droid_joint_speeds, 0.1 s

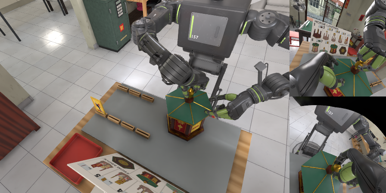R joints 98 -2 -86 49 134 -107 -104, 441 60 242, -3 8 -100, -96 28 5, 21, tips 15 27 125, 23 63 125, 6 62 125, -10 43 56, -22 42 51. L joints 61 76 -69 127 75 -24 76, 440 143 202, 1 -85 -53, -100 -2 1, 31, tips 15 -15 124, 15 -78 125, 6 -44 74, -10 -40 65, -22 -39 60. Torso joints 407. Base. Camera 876 152 732, -53 -37 -76, -50 86 -8

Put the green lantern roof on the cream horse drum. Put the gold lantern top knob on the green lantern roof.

[-0.03, 0.07, 0.01, 0.11, -0.03, 0.07, 0.00, 0.94, 0.000, 0.000, 0.000, 0.000, 0.000, 0.000, 0.000, 0.000, 0.000, 0.000, 0.000, 0.000, 0.000, 0.000, 0.000, 0.00, 0.00, 0.00, 0.00, 0.00, 0.00, 0.00, 0.87, 0.000, -0.015, 0.000, 0.005, 0.016, 0.001, 0.000, 0.000, 0.000, 0.000, 0.000, 0.000, 0.000, 0.000, 0.000, 0.000, 0.000, 0.000, 0.00]
